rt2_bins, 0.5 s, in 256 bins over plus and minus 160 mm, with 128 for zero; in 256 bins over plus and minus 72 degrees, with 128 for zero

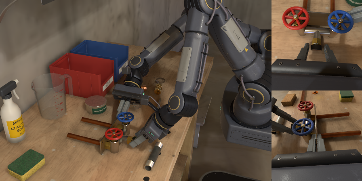R 506 351 45, 0 86 -50, 100 0 0, 4. L 414 428 28, 65 1 -76, -1 -100 -1, 43. Camera 126 1206 706, 30 -81 -51, -94 -35 0

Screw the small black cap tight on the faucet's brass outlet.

0 128 128 128 128 128 128 255 127 131 128 95 128 128 206
